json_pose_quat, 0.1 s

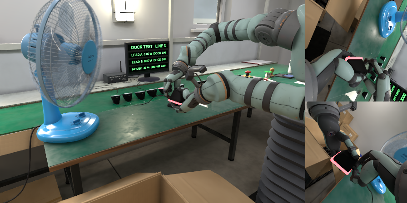R 396 -388 880, 25 15 -96, 94 22 27, 3, tips 13 28 91, 15 49 92, 5 38 52. L 385 -362 895, -19 -98 5, -29 11 95, 38, tips 13 -14 104, 19 -65 105, 3 -64 105. Camera 816 171 1118, -50 -80 -33, -85 53 -1
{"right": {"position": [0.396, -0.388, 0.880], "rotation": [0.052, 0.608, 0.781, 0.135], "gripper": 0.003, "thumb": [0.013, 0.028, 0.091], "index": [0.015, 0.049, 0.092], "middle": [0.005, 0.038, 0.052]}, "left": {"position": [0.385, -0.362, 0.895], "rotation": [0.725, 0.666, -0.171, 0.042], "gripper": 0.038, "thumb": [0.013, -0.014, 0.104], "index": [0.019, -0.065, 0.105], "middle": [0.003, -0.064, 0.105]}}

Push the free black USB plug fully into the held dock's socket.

{"right": {"position": [0.395, -0.388, 0.880], "rotation": [0.052, 0.608, 0.781, 0.134], "gripper": 0.005, "thumb": [0.013, 0.026, 0.090], "index": [0.015, 0.051, 0.091]}, "left": {"position": [0.385, -0.363, 0.896], "rotation": [0.725, 0.666, -0.172, 0.043], "gripper": 0.023, "thumb": [0.017, -0.054, 0.088], "index": [0.018, -0.040, 0.098], "middle": [0.004, -0.051, 0.101]}}
